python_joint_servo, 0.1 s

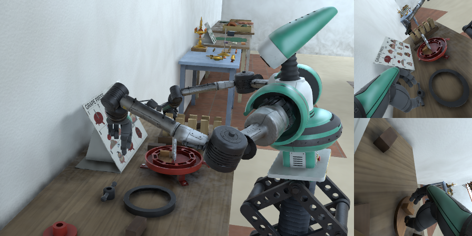R joints 90 34 -93 67 42 -83 61, 654 -316 39, -20 -36 -91, 87 -49 0, 39, tips 15 19 124, 24 73 125, 6 73 125, -10 40 66, -21 39 60. L joints 61 80 -33 83 115 -91 -60, 468 442 213, 0 0 -100, -44 90 0, 33, tips 16 -23 124, 23 -71 125, 7 -70 126, -10 -41 66, -21 -39 60. Torso joints 213. Base. Camera -142 1408 697, 39 -86 -32, -91 -42 4
right.servo_j([1.576, 0.595, -1.631, 1.174, 0.742, -1.455, 1.072])
right.gripper.move(0.039)
right.move_thumb(0.015, 0.019, 0.124)
right.move_index(0.024, 0.073, 0.125)
right.move_middle(0.006, 0.073, 0.125)
right.move_ring(-0.010, 0.040, 0.066)
right.move_little(-0.021, 0.039, 0.060)
left.servo_j([1.071, 1.397, -0.572, 1.453, 1.999, -1.589, -1.039])
left.gripper.move(0.033)
left.move_thumb(0.016, -0.023, 0.124)
left.move_index(0.023, -0.071, 0.125)
left.move_middle(0.007, -0.070, 0.126)
left.move_ring(-0.010, -0.041, 0.066)
left.move_little(-0.021, -0.039, 0.060)
torso.move(0.213)
base.move(0.000, 0.000, 0.000)

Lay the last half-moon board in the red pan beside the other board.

right.servo_j([1.564, 0.595, -1.632, 1.173, 0.734, -1.447, 1.080])
right.gripper.move(0.034)
right.move_thumb(0.015, 0.023, 0.123)
right.move_index(0.024, 0.072, 0.125)
right.move_middle(0.006, 0.072, 0.125)
right.move_little(-0.021, 0.039, 0.059)
left.servo_j([1.071, 1.398, -0.572, 1.454, 1.999, -1.589, -1.039])
left.move_thumb(0.015, -0.022, 0.124)
